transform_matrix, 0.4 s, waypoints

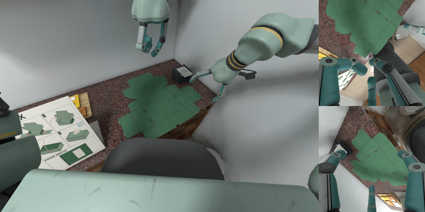R 467 -196 1068, 36 13 -92, -75 63 -20, 132, tips 0 -74 147, 64 37 147, -64 37 147. L 452 41 1214, 2 -1 -100, 12 -99 1, 9, tips 0 0 147, 17 -10 108, -16 -9 108. Base. Head 3 54. Camera 97 0 1394, 59 3 -81, 5 -100 0
right matrix: -0.556 -0.748 0.362 0.467 -0.764 0.632 0.131 -0.196 -0.327 -0.204 -0.923 1.068; gripper: 0.132; thumb: 0.000 -0.074 0.147; index: 0.064 0.037 0.147; middle: -0.064 0.037 0.147
left matrix: 0.992 0.122 0.025 0.452 0.122 -0.993 -0.005 0.041 0.024 0.008 -1.000 1.214; gripper: 0.009; thumb: 0.000 0.000 0.147; index: 0.017 -0.010 0.108; middle: -0.016 -0.009 0.108
base: 0.000 0.000 0.000
head: 0.054 0.934

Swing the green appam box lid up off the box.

right matrix: -0.152 -0.909 0.389 0.551 -0.935 0.260 0.242 -0.153 -0.321 -0.327 -0.889 1.003; gripper: 0.104; thumb: 0.000 -0.064 0.147; index: 0.049 0.029 0.147; middle: -0.050 0.029 0.147
left matrix: 0.663 0.729 0.173 0.458 0.741 -0.672 -0.008 0.108 0.111 0.133 -0.985 1.090; gripper: 0.010; thumb: 0.000 0.000 0.146; index: 0.017 -0.009 0.108
